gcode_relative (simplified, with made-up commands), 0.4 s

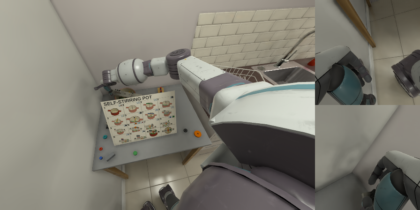R 874 -106 890, 8 1 -100, 100 3 8, 18, tips 24 31 133, 25 85 135, 8 54 93. L 79 221 561, -45 -1 -89, -89 0 45, 30, tips 21 -33 153, 30 -83 154, 6 -83 155. Base. Head -36 51. Camera 104 -45 1532, 51 -37 -78, -59 -81 0

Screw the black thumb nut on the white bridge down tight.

T1 G91 G1 X1.0 Y-15.2 Z0.5 A0.0 B0.0 C0.0 S18.1
T2 G91 G1 X0.0 Y0.0 Z0.0 A0.0 B0.0 C0.0 S29.8
